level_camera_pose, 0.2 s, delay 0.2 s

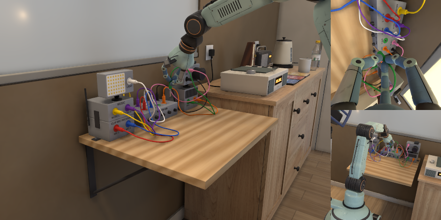R 22 177 1037, -33 80 50, -30 -59 75, 7, tips 0 -17 147, 9 2 143, -8 2 143. Base. Camera 348, 0 28 96, 100 0 0
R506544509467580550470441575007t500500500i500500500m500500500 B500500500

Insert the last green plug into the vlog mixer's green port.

R494550522463572559461431561000i490498494m510498495
